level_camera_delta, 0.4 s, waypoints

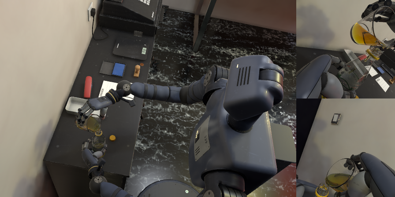R -113 1045 621, -39 71 -59, -70 -64 -31, 68, tips 15 6 124, 21 88 125, 4 89 126, -13 88 122, -28 88 109. L -73 1179 597, 36 35 87, 92 0 -38, 52, tips 15 -12 124, 24 -78 125, 6 -79 125, -10 -43 56, -22 -42 51. Camera 1281, 11 80 60, 99 -14 0

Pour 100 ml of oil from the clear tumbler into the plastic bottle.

R500499501501500501485t500528497i500486500m500492499r501496500l500501500 L501502500500500500485t498480497i499510498m500510498r500500500l501501501
